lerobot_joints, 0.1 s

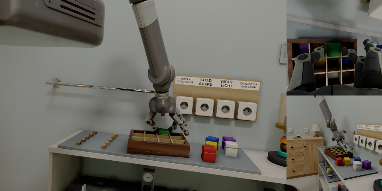R joints -8 67 -14 91 110 18 -43, 756 -3 89, 48 7 -87, 36 -93 12, 40, tips 0 -33 176, 30 97 176, 0 31 178, -30 100 175. Torso joints 944. Camera -190 -338 323, 90 43 -9, 43 -90 7
{"j1.pos": -8.2, "j2.pos": 66.6, "j3.pos": -13.8, "j4.pos": 90.6, "j5.pos": 109.6, "j6.pos": 17.7, "j7.pos": -42.7, "grip.pos": 26, "thumb_x.pos": 0.0, "thumb_y.pos": -32.6, "thumb_z.pos": 175.5, "index_x.pos": 30.3, "index_y.pos": 97.0, "index_z.pos": 175.7, "middle_x.pos": 0.0, "middle_y.pos": 30.7, "middle_z.pos": 177.6, "ring_x.pos": -30.3, "ring_y.pos": 99.8, "ring_z.pos": 174.7, "t1.pos": 943.7}

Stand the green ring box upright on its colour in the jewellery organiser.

{"j1.pos": -8.5, "j2.pos": 67.1, "j3.pos": -14.2, "j4.pos": 90.3, "j5.pos": 110.4, "j6.pos": 18.1, "j7.pos": -43.2, "grip.pos": 18, "thumb_x.pos": 0.0, "thumb_y.pos": -33.6, "thumb_z.pos": 175.5, "index_x.pos": 30.3, "index_y.pos": 98.0, "index_z.pos": 175.7, "middle_x.pos": 0.0, "middle_y.pos": 31.7, "middle_z.pos": 177.6, "ring_x.pos": -30.3, "ring_y.pos": 99.5, "ring_z.pos": 174.8, "t1.pos": 943.7}
